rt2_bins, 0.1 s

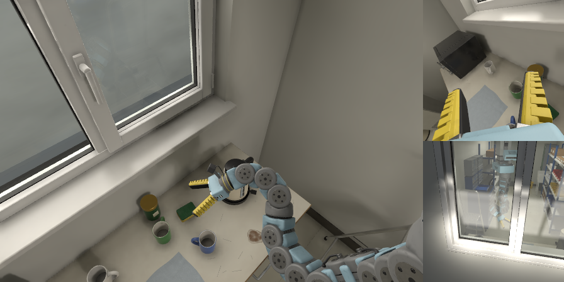R 645 -170 1206, 76 45 -47, 45 -89 -13, 92. Base. Camera 469 225 2040, 17 -63 -76, -96 -28 2

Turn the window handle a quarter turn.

0 135 127 146 125 131 124 1 128 128 128
